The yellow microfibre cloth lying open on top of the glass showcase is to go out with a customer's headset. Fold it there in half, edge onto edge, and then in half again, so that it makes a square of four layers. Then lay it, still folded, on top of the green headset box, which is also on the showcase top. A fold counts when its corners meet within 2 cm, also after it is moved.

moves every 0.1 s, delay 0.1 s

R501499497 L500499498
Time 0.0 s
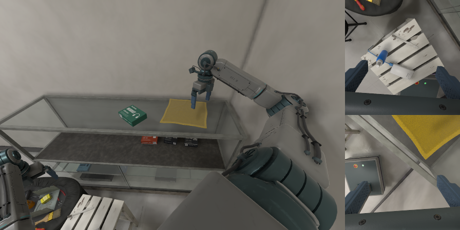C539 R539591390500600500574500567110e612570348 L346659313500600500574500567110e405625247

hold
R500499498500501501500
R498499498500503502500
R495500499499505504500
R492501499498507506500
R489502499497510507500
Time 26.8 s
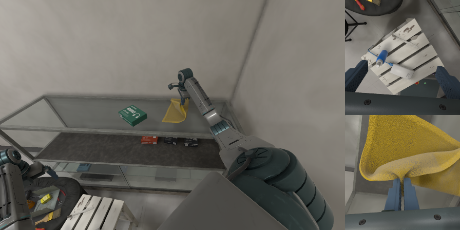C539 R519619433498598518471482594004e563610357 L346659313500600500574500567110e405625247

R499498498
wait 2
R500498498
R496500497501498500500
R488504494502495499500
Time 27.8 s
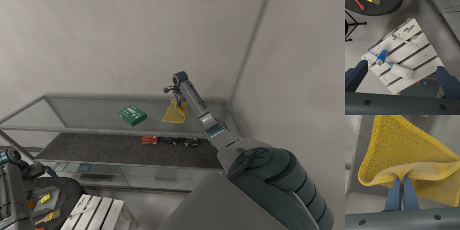C539 R511623430500598521462480590004e557614355 L346659313500600500574500567110e405625247

R467532485502487489500
R471535486500488487500
R477534487498490487500
R483529489497493489500
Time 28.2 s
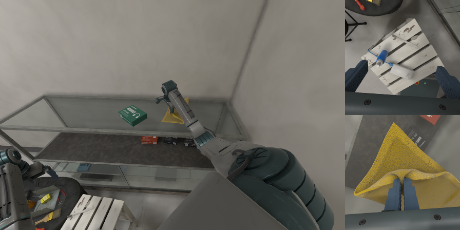C539 R500634426509597523447485583004e545623349 L346659313500600500574500567110e405625247

R489520492498495492500
R494511495
R498503497499499498500
hold
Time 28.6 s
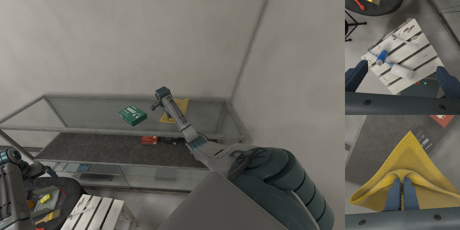C539 R496641424517596522442492581004e536627345 L346659313500600500574500567110e406625247

hold
hold
hold
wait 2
R501498499
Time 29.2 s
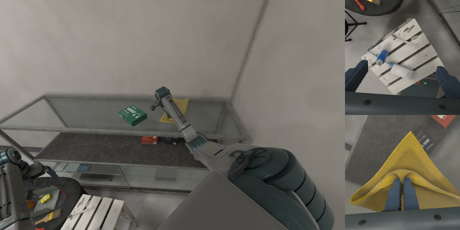C539 R496641424517596521442492581004e536626345 L346659313500600500574500567110e405625247

hold
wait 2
R500498499500500500531
hold
hold
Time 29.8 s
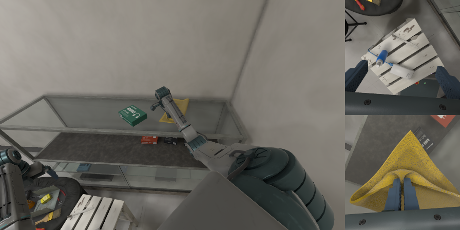C539 R496641424517596521442492581004e536626346 L346659313500600500574500567110e405625247

hold
hold
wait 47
R500497498501500500500
R500487497504500503500
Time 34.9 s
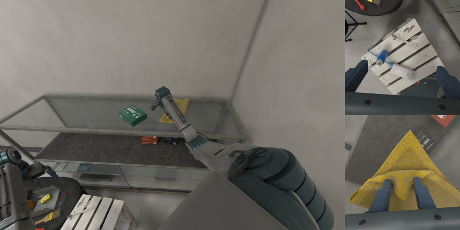C539 R496641424517596521442492581035e536626346 L346659313500600500574500567110e405625247

R499474495508500506500
R498457494511501510500
R497449494512503513500
R501457497508508514500
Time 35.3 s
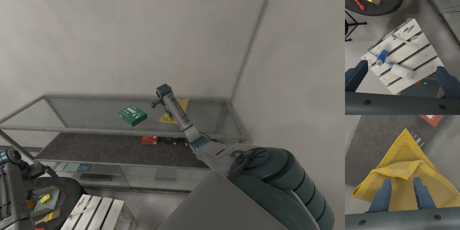C539 R496632423510595530443481580035e539626345 L346659313500600500574500567110e405625247

R504473501503514513500
R507487505498518511500
R508494506496520510500
R508496506496521509500
